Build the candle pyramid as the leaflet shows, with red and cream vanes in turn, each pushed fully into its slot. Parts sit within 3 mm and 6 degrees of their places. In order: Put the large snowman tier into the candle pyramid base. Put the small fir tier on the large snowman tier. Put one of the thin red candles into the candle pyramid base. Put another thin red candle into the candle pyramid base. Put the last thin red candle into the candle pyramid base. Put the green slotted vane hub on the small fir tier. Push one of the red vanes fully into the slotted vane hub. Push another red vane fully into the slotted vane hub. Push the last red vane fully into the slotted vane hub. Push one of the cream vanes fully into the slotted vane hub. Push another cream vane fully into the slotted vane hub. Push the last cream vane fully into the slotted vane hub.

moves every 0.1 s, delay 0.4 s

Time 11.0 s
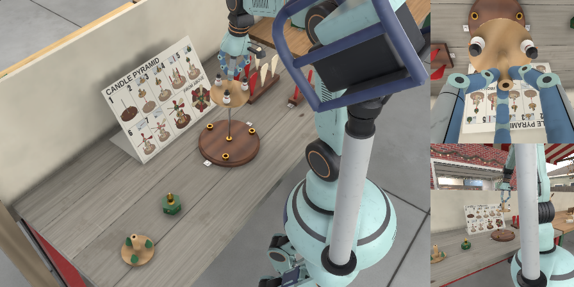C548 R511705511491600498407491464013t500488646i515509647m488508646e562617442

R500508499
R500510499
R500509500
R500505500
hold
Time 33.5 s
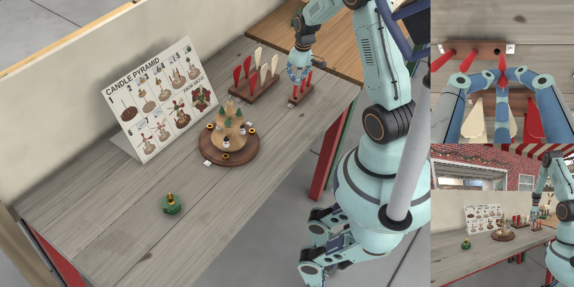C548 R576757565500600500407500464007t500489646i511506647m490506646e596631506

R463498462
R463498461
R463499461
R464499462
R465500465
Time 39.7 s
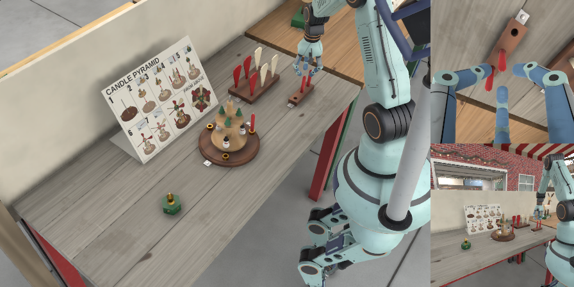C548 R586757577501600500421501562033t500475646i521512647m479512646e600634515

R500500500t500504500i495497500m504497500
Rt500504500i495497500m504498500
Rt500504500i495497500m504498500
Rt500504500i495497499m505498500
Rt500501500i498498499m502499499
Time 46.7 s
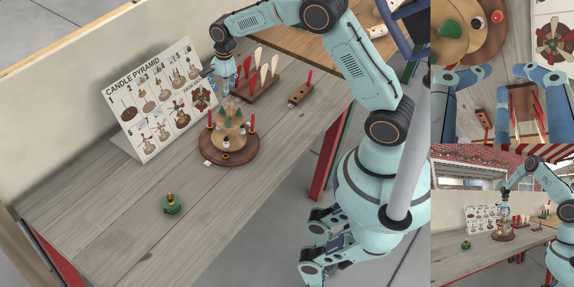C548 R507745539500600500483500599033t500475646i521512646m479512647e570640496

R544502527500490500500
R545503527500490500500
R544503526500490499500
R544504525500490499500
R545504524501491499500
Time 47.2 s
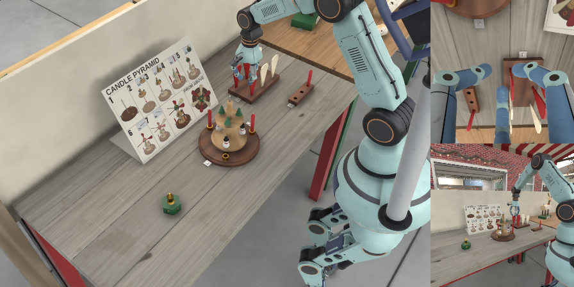C548 R530745556500600500466500594033t500475646i521512646m479512647e580636502

R547505523501491499500
R546505522501490500500
R547506522500490500500
R546506521500491499500
R546506520500491499500
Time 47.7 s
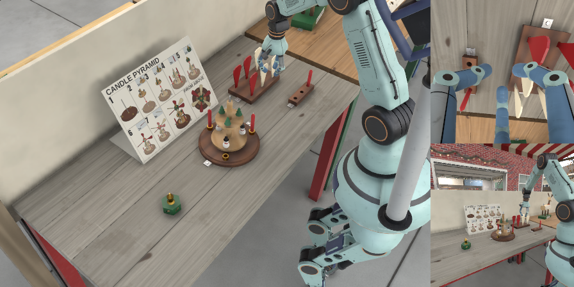C548 R554747569500600499449500586033t500475646i521512646m479512647e589634507

R547507519500491499500
R541508516501492500500
R531508512501493500500
R519506507500496499500
R507502503500498499500
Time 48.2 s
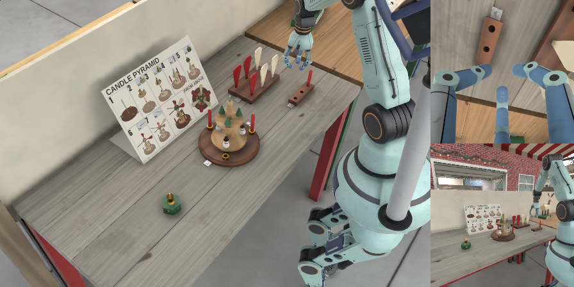C548 R580750581500600499434500575033t500475646i521512646m479512647e598634514

hold
hold
R500502500
R500513500
R500524500t500505500i496498500m505497500
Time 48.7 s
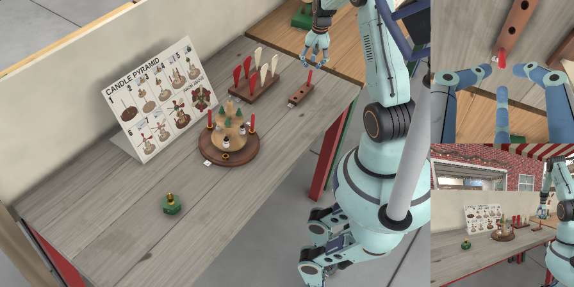C548 R594753586500600499427500568033t500475646i521512646m479512647e604636519

R500527500500501500500
R500523500t500505500i496498500m505497499
R500514500t500505500i496498500m505497499
Rt500505500i496498500m505497500
Rt500505500i496498500
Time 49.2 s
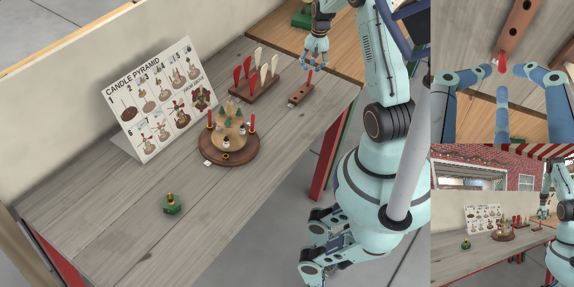C548 R594758586500600499427501568032t500476646i521512646m479512647e603638521

Rt500505500i496497500m504498500
Rt500505500i496497500m505497500
Rt500505500i496497500m505497500
Rt500504498i495497497m506497497
Rt500512493i484491490m516491489
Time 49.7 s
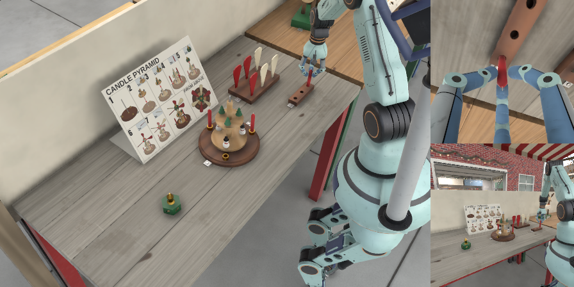C548 R594765586500600500427500569017t500484646i515509647m486508647e602641524

Rt500520487i475485481m525485480
Rt500522486i473484479m527484478
R500498500
R500488500
R499477499
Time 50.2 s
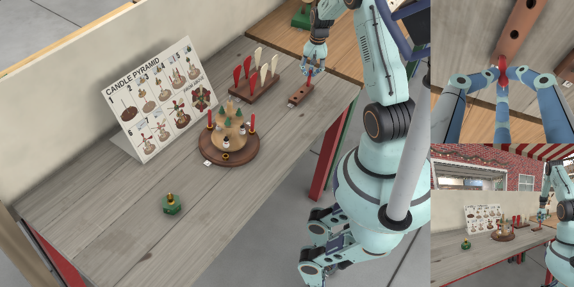C548 R594765586500600500427500569010t500488647i512507647m489507647e602641524

R496477493500498500500
R492482486500496500500
R486486475500493500500
R480486465500492500500
R476486458499491500500
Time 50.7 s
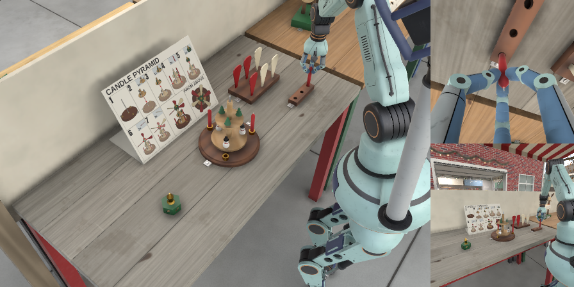C548 R594761586500600500427500569007t500489646i511507646m490506646e603639521

R474486456499491500500
R473487457500490500500
R473488458499490501500
R472488457499489501500
R471489457499489500500
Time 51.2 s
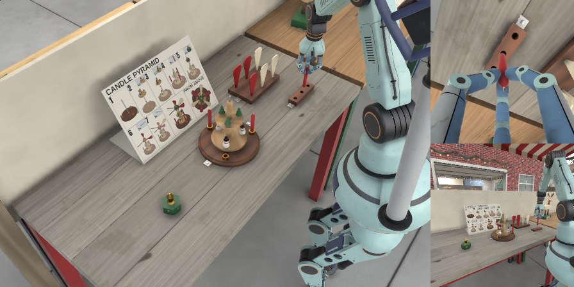C548 R585751571500600500419500559007t500489646i511507646m490506646e600630508

R471489458499489500500
R470490459499489501500
R468490459499488501500
R468491460499488501500
R467492461499488501500
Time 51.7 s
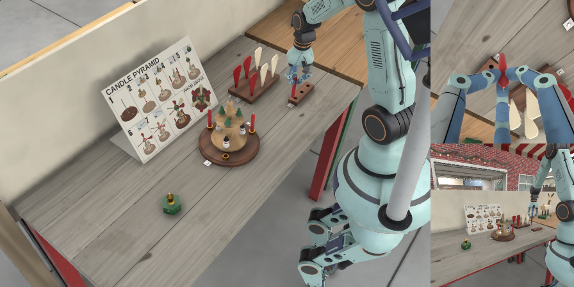C548 R570744548500600500409500542007t500489646i511507646m490506646e599622490

R466493461499488500500
R464493461499488500500
R464495463499488501500
R462496463499487501500
R461498464499486501500
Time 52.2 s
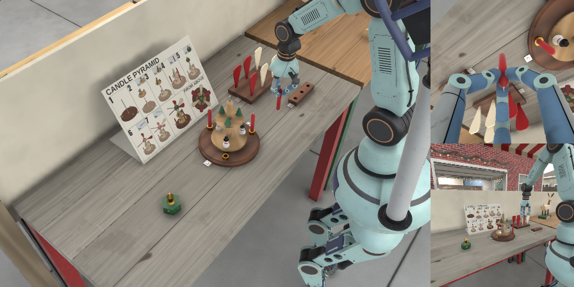C548 R555739528499600500403499523007t500489646i511507646m490506646e600619479

R460501466499486501500
R458505467499486501500
R458510469499486501500
R460516473499487501500
R464525479500488501500
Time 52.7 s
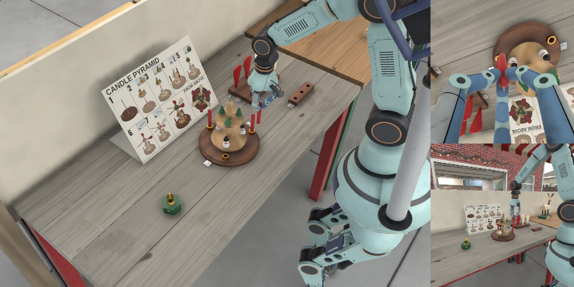C548 R535736507500600500400500500007t500489646i511507646m490506646e596620475

R471532485500489501500
R481533491499492501500
R492526497499496501500
R498514500500498501500
R500505500
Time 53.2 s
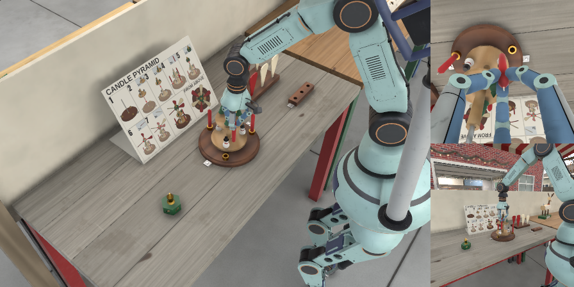C548 R512743490499600499404499472007t500489646i511507646m490506646e580627475

hold
hold
R500506501
R500513500
R500515500
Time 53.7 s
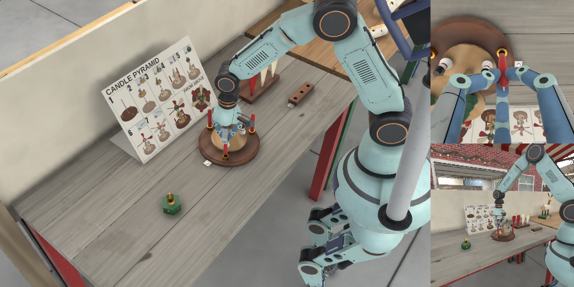C548 R507755488498600499407498464007t500489646i511507646m490506646e571632476

R499513500
R500509500
hold
hold
hold
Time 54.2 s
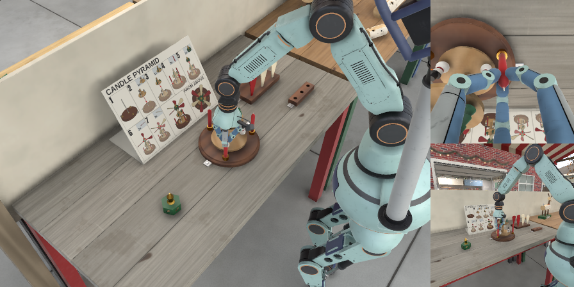C548 R507758488498600499407498464007t500489646i511507646m490506646e569634476

R500505500
R500508500
hold
Rt500515491i479488486m521488486
R500502500t500505497i492496496m508496496
R500499500t500499500i501500500m499500500
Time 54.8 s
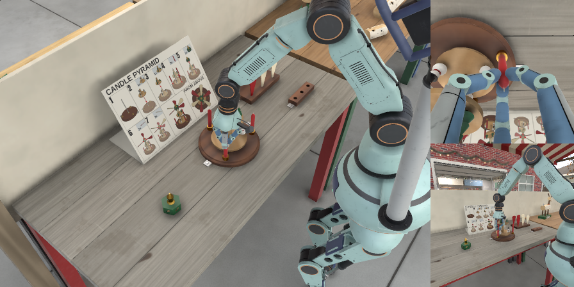C548 R507761488498600499407498464007t500490646i511507646m490506646e567635476

R500498501t500497500i503501500m498502500
Rt500496500i504502500m496502500
Rt500488500i509506500m490506500
R500500500i509505500
Ri505503500m493504500
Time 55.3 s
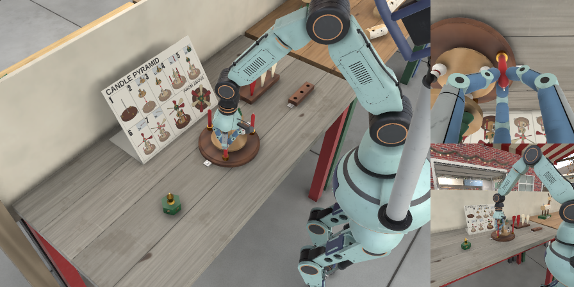C548 R507761488498600499407498464011t500488646i513507646m489507646e567635476

hold
R500493500
R500482500
R497478495t500487500i511506500m488506500
R492483487500502500500t500478500i519511500m481511500
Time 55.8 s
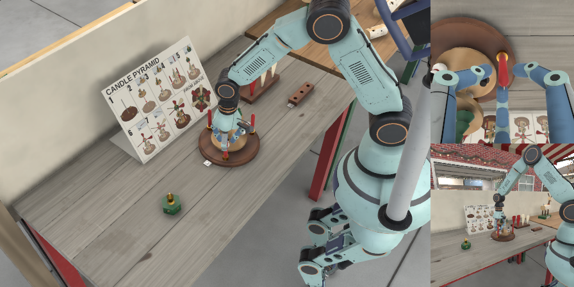C548 R507761488498600499407498464033t500475646i522512646m479512646e567635477

R484492477500503499500
R475500468500502499500t500489500
R469504462500502499500
R467506461500502500500m498501500
R466507461500503500500
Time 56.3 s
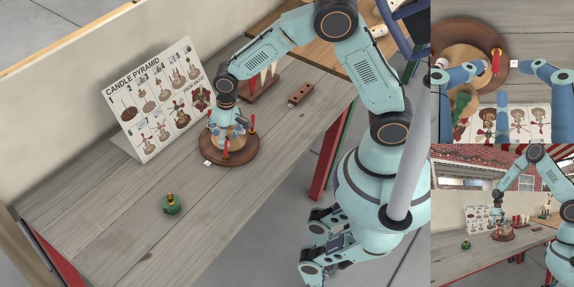C548 R504753484498600499406498466062t500460646i533519646m467519647e571632475

R465508461
R465509463500502500500
R464510464500502500500
R464510466500502501500
R463511466500502501500
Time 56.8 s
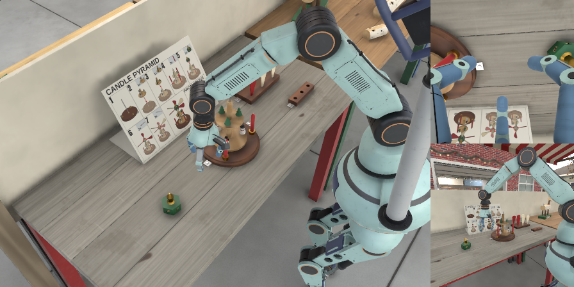C548 R487755464500600500405500470077t500453646i540523646m460523646e560640467

R467512471500503500500
R474515477
R484512486500502501500
R493505494
hold
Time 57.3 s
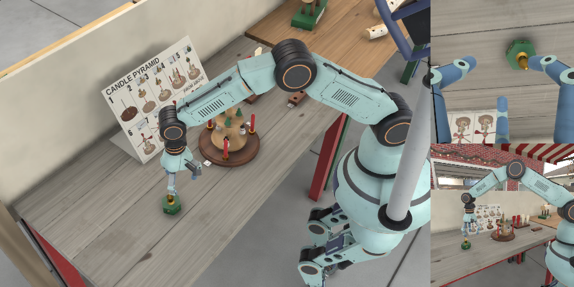C548 R467761445501600501403501474077t500453646i540523646m460523646e546657457

hold
hold
R500511500
R500522500
R500529501
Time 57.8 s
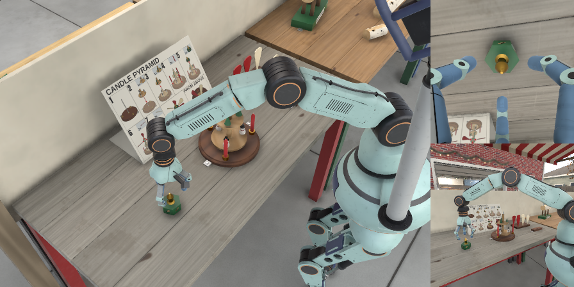C548 R462764440500600501403500477077t500453646i540523646m460523646e540667453

R500529501499500500500t500505500i496498500m504497500
R500525500
R500520500500500500500t500505500i496498500m504498500
R500511500t500505500i496498500m504498500
Rt500505500i496498500m504498500
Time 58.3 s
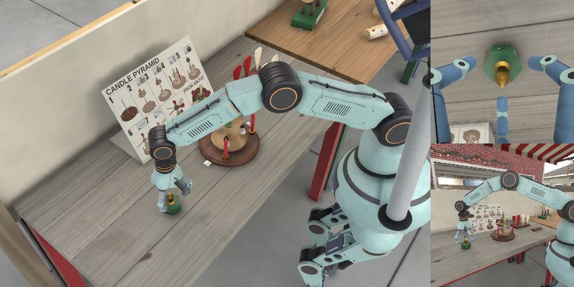C548 R462772440500600501403500477077t500453646i540523646m460523646e538670453

Rt500505500i496498500m504498500
Rt500504500i496498500m504498500
Rt500504500i496498500m504498500
Rt500504500i496498500m504498500
Rt500499500i501500500m504498500
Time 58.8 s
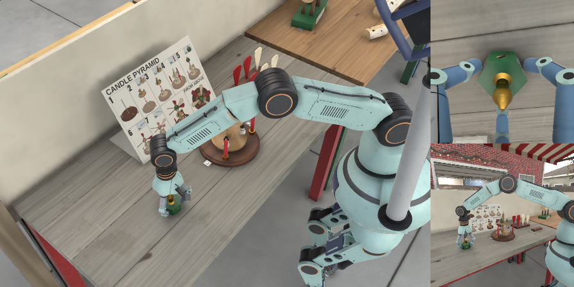C548 R462781440500600500403501476064t500461646i535520646m465520646e536675453

Rt500501500i499499500m501499500
Rt500506498i493495498m507496498
Rt500512497i485491496m513493496
R500498500t500514496i482490494m516490494
R502486503500499500500
R505473507500497500500i484490494
R511463516500496500500m516491494
R517459525500495500500
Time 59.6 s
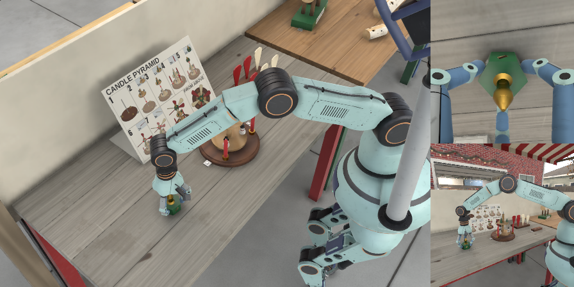C548 R462781440500600500403500476054t500465646i531518646m470517646e536675453

R520459531500495499500
R522460534500495499500
R523464535500495499500
R524466535500495499500
R525466536500496499500
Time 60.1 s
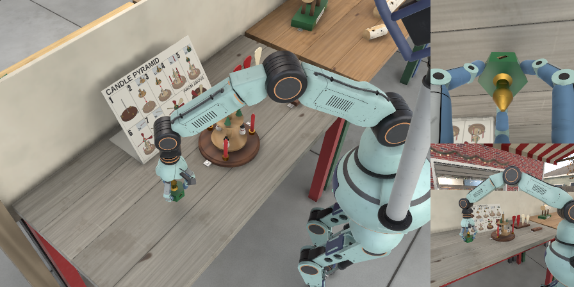C548 R466766447500600500404500471052t500466646i530518646m471517646e542662457

R525466537500496500500
R525468537500496500500
R526468538501496499500
R526470539501495499500
R526471539500495499500
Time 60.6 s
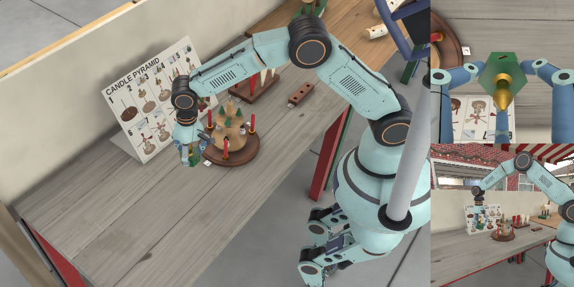C548 R478748464501600500407500463052t500466646i530518646m471517646e556643467

R527471540500496499500
R527473540500496499500
R528476541501495499500
R528480539501494499500
R523489533500494500500
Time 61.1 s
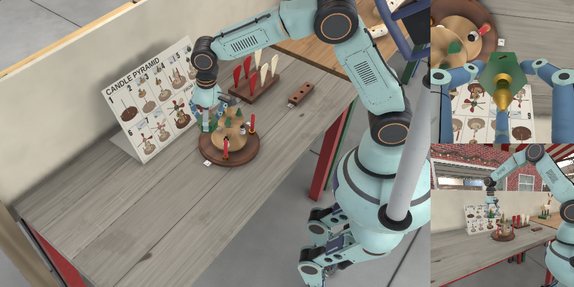C548 R493729486500600499411500455052t500466646i530518646m471517646e572631474

R517499524500495500500
R509501513501497499500
R503500504
R500500500
hold
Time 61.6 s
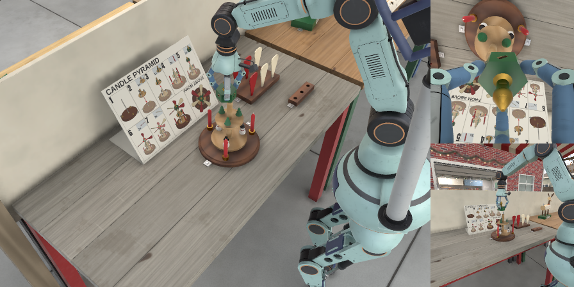C548 R508718507501600499416500446052t500466646i530518646m471517646e584625478

R500501500
R499505500
R499508500
R500510500
R500510500
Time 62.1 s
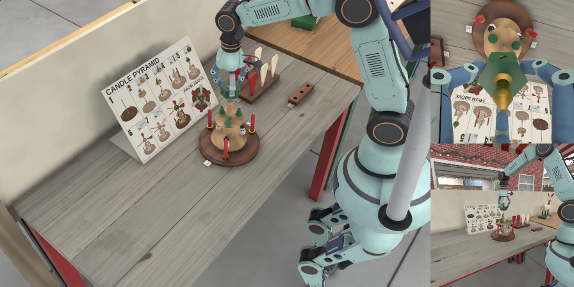C548 R510718510501600500417501444052t500466646i530518646m471517646e585625479

R500510500
R500511500
R500512500500499500500
R500511500
R500507500
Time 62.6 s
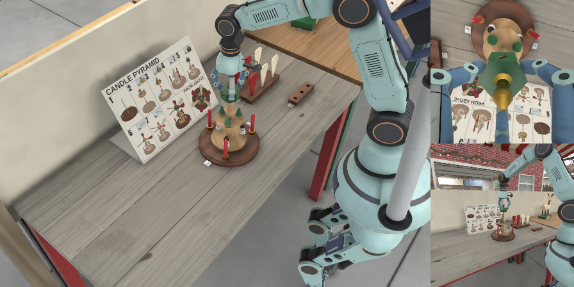C548 R510723510502600500417501444052t500466646i530518646m471517646e583626479

hold
hold
Rt500507498i492494498m508496498
R500500500t500499500i499500500m501500500
Rt500498500i502501500m498501500
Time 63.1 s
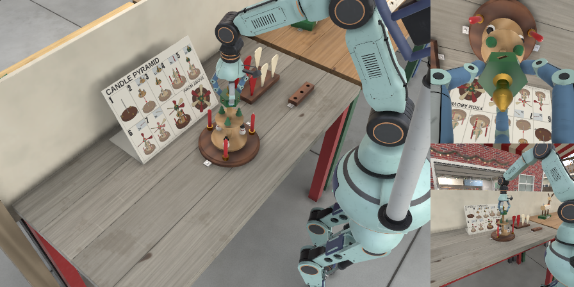C548 R510728510501600500418501443052t500466646i530518646m471517646e581627480

Rt500496500i503502500m497502500
Rt500490500i508505500m491505500
Ri508505500m491505500
Ri505503500m493504500
Rt500498500m497502500
R500492500
R500479500t500501500i499499500m501500500
R500468500t500512500i490494500m510494500
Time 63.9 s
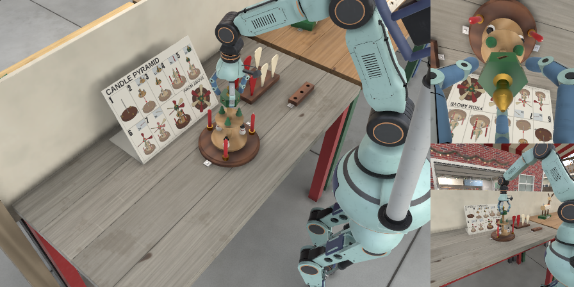C548 R510728510502600500418501443070t500456646i537522646m463521646e581627480

R501463501
R506468507500501500500t500512500i490494500m510494500
R514481515500503500500t500512500i490494500m510494500
R520495526500504500500t500512500i490494500m510494500
R524508535500504500500t500507500i490494500m510494500
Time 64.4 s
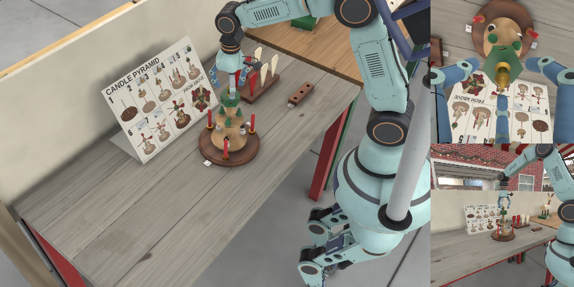C548 R510718510501600500418501443064t500461647i535520646m465520646e584625479

R524516539500504500500t500504499i495497499m505497499
R521520541500504500500t500502500i497498500m504498500
R519523541501504500500t500505499i496497498m505497498
R517525541501504500500t500509497i490494495m510494495
R515526540501503500500t500502499i497498499m503498499
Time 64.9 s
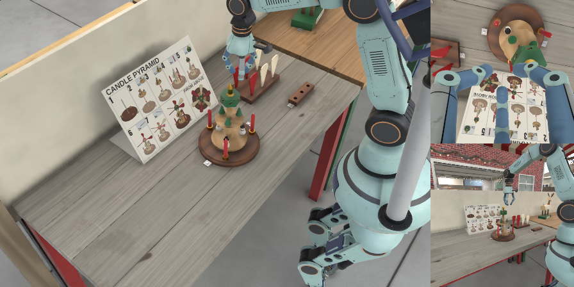C548 R519713523501600500414500448031t500477646i520512647m479512647e590623480

R513527540501503500500t500497501i503502502m497502502
R512528541501504500500
R511529540501504501500
R510529539501504501500i501501501
R508529538501504500500
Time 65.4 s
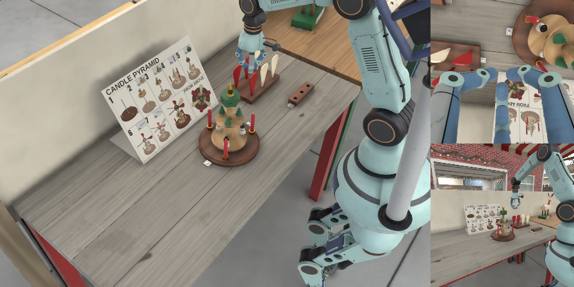C548 R528725543500600499411500454014t500484644i513507643m487507643e587627490

R506528532501504500500
R504526524501504500500
R503518514
hold
R500501500
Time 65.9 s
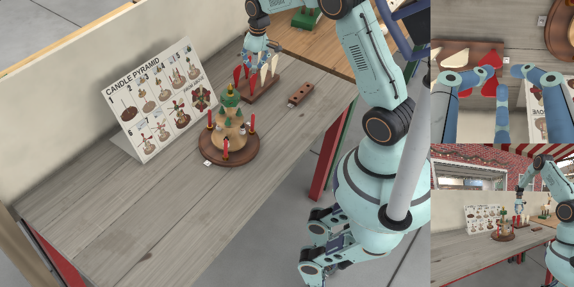C548 R534740565500600500408500460026t500479646i518511647m482510646e582636505

hold
hold
R500507500500501500500
R500519499500501501500
R499528499
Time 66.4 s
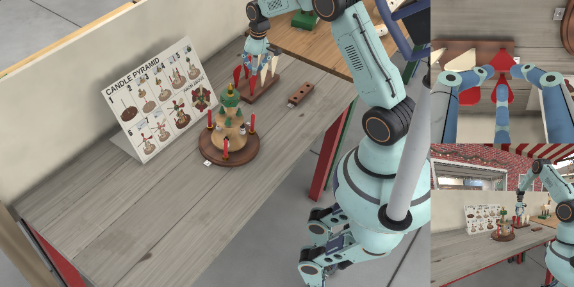C548 R535748571500600500407500463026t500479646i518511647m482510646e580641511

R499532500i499499500m501500500
R500530500t500504500i495497500m504498500
R500526500
R499515500t500504500i495497500m504497500
R500506500t500504500i495497499m504497500
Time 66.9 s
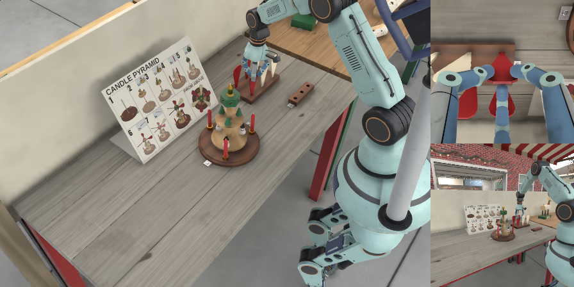C548 R535757571499600500407499464026t500479646i518511647m482510646e579643513

Rt500504500i495497499m504497500
Rt500504500i495497500m504498500
Rt500504500m505498500
Rt500504500i496498500m505498500
Rt500504500i500500499m500500499
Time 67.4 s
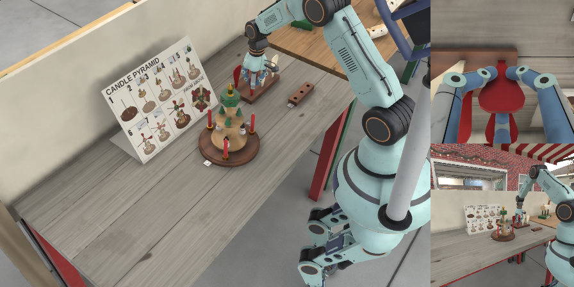C548 R535767571499600500407499464015t500484646i512507647m487508647e576648516

Rt500505500i500501499
Rt500505500m500500499
R500491500t500504497i492496496m510494495
R500477500t500511492i481489488m521487487
R501471499496503501500t500518486i473485479m530482477
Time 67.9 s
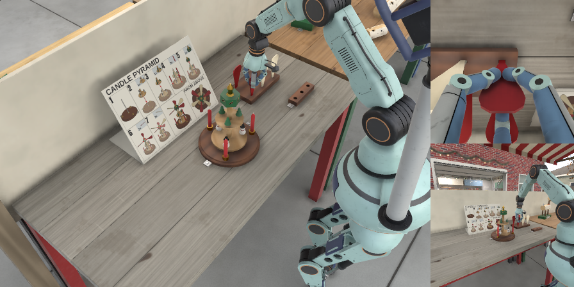C548 R535766571499600501407499464006t500490647i509504647m489507647e576648516

R501473498490507503500t500520487i474487480m529483477
R502478496486509505500i474487479m528484478
R502480493484510506500
R503481490484511505500
R504482488484511505500
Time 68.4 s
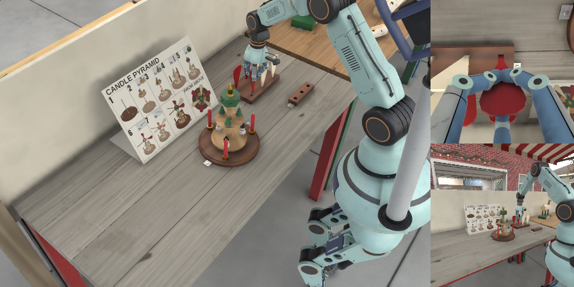C548 R535757571498600497406497467000t500493645i506501645m492505646e578645514

R504484487485511505500
R504485485484511505500
R504486484484510506500
R504486483484510506500
R504487482485510505500
